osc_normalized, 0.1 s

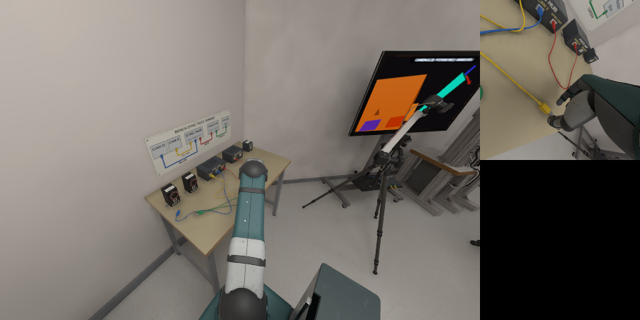R 409 -615 56, -18 -14 -97, 73 -68 -4, 15, tips 15 26 124, 15 68 125, 6 43 74. Base. Head -53 34. Camera -7 101 826, 50 -67 -56, -80 -60 0

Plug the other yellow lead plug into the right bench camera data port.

[-0.004, 0.000, 0.003, 0.000, 0.000, 0.000, 0.68, 0.000, 0.000, 0.000, 0.000, 0.000, 0.000, 0.000, 0.000, 0.000, 0.000, 0.000, 0.000, 0.000, 0.000]
